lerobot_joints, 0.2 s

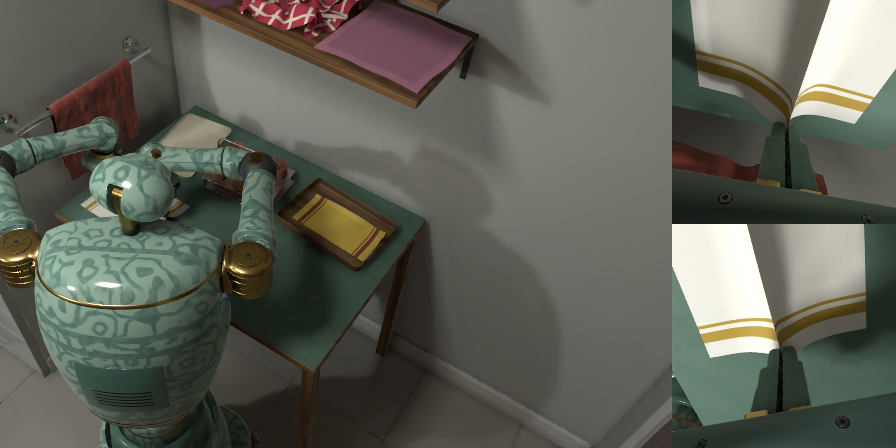R joints 105 5 -100 87 120 -96 53, 490 40 56, 1 0 -100, 85 -52 0, 2. L joints 103 35 -98 85 106 -104 -37, 618 247 59, 17 25 -95, -85 52 -1, 2. Torso joints 215. Base. Camera -753 -345 1455, 66 -6 -75, 0 -100 8
{"right_j1.pos": 104.8, "right_j2.pos": 4.5, "right_j3.pos": -99.7, "right_j4.pos": 86.6, "right_j5.pos": 120.3, "right_j6.pos": -96.1, "right_j7.pos": 52.6, "right_grip.pos": 2, "left_j1.pos": 102.9, "left_j2.pos": 34.7, "left_j3.pos": -98.4, "left_j4.pos": 85.0, "left_j5.pos": 106.0, "left_j6.pos": -104.3, "left_j7.pos": -36.5, "left_grip.pos": 2, "t1.pos": 214.8, "forward.pos": 0.0, "left.pos": 0.0, "turn_left.pos": 0.0}

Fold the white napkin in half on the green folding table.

{"right_j1.pos": 108.9, "right_j2.pos": 5.8, "right_j3.pos": -99.3, "right_j4.pos": 93.4, "right_j5.pos": 124.2, "right_j6.pos": -97.1, "right_j7.pos": 57.8, "right_grip.pos": 0, "left_j1.pos": 108.1, "left_j2.pos": 37.7, "left_j3.pos": -100.9, "left_j4.pos": 93.2, "left_j5.pos": 111.0, "left_j6.pos": -107.1, "left_j7.pos": -30.9, "left_grip.pos": 0, "t1.pos": 215.2, "forward.pos": 0.0, "left.pos": 0.0, "turn_left.pos": 0.0}
